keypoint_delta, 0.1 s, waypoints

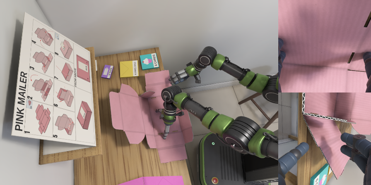R 145 1078 574, -81 52 -29, -45 -85 -28, 53, tips 0 -35 145, 12 35 147, -12 34 147. L 65 1128 346, -23 97 -1, 16 2 -99, 126, tips 0 76 145, 12 -75 147, -12 -74 147. Base. Camera 1966, -5 90 43, 100 5 0

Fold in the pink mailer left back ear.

R497495498507510504499496493t500492500i500508500m500508500 L501504499500501507503501493t500490504i500506502m500500500 B500500500
